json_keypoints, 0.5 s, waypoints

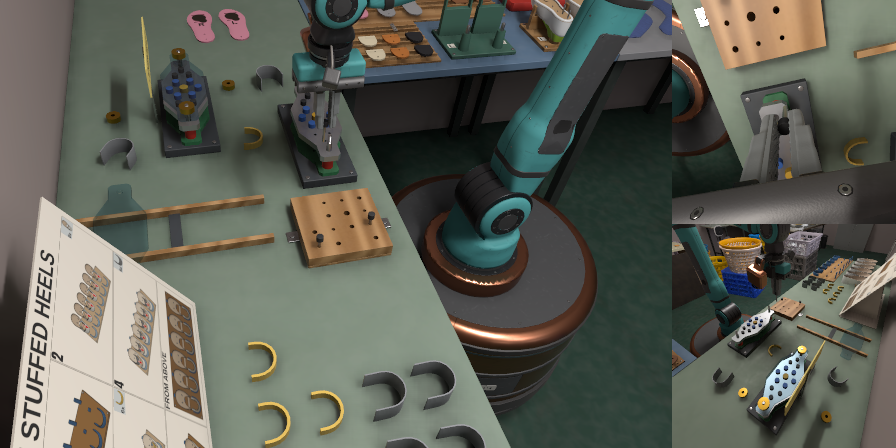R 428 -199 926, 0 1 -100, 86 -51 0, 11. Camera 1024 349 1512, -53 -44 -72, -70 72 7
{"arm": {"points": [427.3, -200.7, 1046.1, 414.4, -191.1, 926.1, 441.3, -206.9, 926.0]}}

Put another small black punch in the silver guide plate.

{"arm": {"points": [380.3, -266.9, 1013.5, 368.2, -259.5, 893.5, 392.2, -273.6, 893.5]}}
